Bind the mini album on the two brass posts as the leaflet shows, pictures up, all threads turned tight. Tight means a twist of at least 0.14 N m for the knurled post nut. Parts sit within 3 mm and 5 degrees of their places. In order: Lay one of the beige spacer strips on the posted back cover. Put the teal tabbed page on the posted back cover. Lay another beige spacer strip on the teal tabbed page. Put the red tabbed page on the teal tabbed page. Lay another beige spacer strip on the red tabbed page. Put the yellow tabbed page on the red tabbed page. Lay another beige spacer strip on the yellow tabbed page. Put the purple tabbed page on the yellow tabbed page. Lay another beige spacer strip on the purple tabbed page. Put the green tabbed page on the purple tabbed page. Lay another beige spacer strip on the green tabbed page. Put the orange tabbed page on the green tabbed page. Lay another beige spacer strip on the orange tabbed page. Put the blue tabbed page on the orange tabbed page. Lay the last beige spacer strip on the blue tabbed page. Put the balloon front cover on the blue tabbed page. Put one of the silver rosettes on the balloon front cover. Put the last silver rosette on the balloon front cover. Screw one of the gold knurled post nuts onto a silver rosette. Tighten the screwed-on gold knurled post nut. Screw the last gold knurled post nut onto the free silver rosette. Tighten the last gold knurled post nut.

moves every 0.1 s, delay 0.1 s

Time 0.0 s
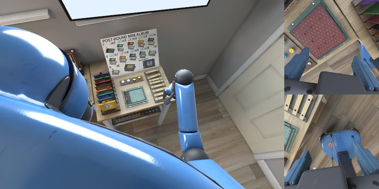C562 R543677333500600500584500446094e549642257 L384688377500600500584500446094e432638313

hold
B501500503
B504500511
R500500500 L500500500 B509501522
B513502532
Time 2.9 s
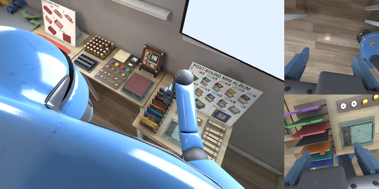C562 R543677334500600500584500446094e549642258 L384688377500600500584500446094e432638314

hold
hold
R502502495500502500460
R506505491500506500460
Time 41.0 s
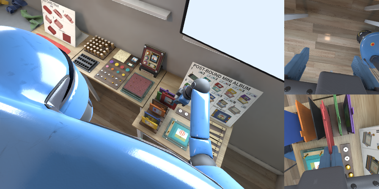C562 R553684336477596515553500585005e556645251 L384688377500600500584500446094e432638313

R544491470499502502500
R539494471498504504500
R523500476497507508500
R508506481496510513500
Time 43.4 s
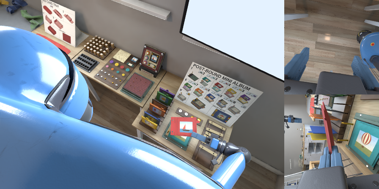C562 R571699293421533551545588512005e556652220 L384688377500600500584500446094e432638314

R502508488497512514500
R502508487496512514500
R502508487496511514500
R502508488497511514500
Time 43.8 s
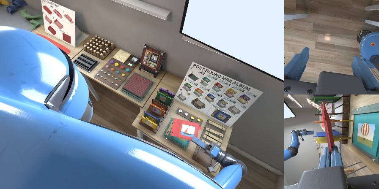C562 R572703288426519564525597500005e554652217 L384688377500600500584500446094e432638314

R501512490497510512500
R499515493498507509500
R498516498499504505500
R497515501
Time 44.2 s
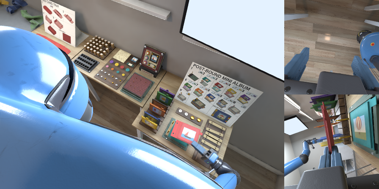C562 R572708284432509573509600495005e554652217 L384688377500600500584500446094e432638314

R497509501
hold
R500500500
hold
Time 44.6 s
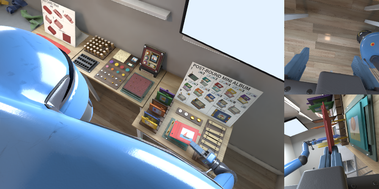C562 R571712284433510573508600495005e556652218 L384688377500600500584500446094e432638313

R499499501
R495500504500502500500
R491501506501504500500
R489502506501505500500
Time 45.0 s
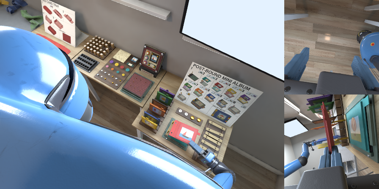C562 R569712285434510575508599494005e555652218 L384688377500600500584500446094e432638314

R489502506501505500500
R493503504
R498505501500501500500
R501508500499500499500
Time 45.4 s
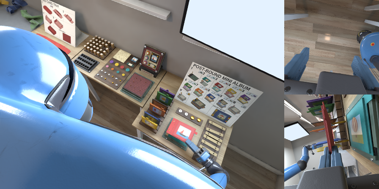C562 R566713288438509578508600495005e551652216 L384688377500600500584500446094e432638314

R501510500499500498500
R500513501497500496500
R498515500496500494500
R498513500497500494500
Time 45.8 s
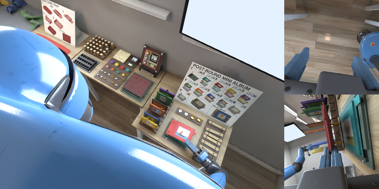C562 R566718288439514578512599492005e553652217 L384688377500600500584500446094e431638313

R498510500497500495500
R499506500
R500502500
hold
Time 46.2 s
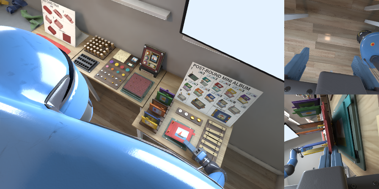C562 R565722288440520577518598489005e552652216 L384688377500600500584500446094e432638314

hold
R500499500500500500529
hold
hold
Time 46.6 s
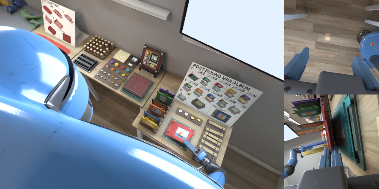C562 R565722288440520577518598488005e552652216 L384688377500600500584500446094e432638314

hold
hold
hold
R501500499
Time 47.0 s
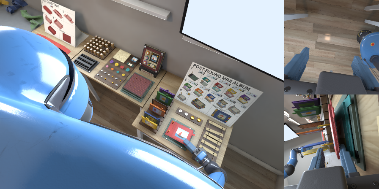C562 R565722288440520577518598488034e552652216 L384688377500600500584500446094e432638314

R505498494
R510496488
R515495482499501500500
R519494481498502500500
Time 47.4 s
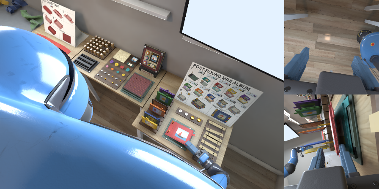C562 R569721284440521577518598488034e552652216 L384688377500600500584500446094e432638313

R518495494493505500500
R517496509488508500500
R516496516486510500500
R516497516485511499500
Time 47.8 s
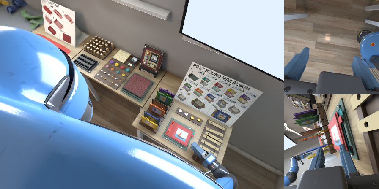C562 R576719284447531579516595474034e549652215 L384688377500600500584500446094e432638314

R516498514485512499500
R516498512485512500500
R516499509485512500500
R517500507485512500500
